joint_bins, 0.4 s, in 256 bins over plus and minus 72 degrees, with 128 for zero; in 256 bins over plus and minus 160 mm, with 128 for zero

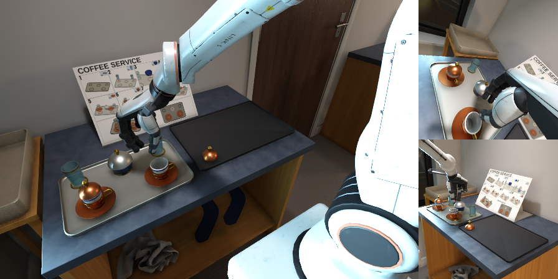R joints -18 5 121 29 25 -57, 557 235 926, 0 0 -100, 78 63 1, 27, tips 21 42 177, 34 91 178, 9 91 178, -14 57 94, -30 55 85. Torso joints 459. Base. Camera 20 311 1348, 69 -38 -62, -50 -87 -2

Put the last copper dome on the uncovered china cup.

151 124 134 145 143 83 51 128 128 128 128 128 128 128 128 128 128 128 128 128 128 128 128 128 128 128
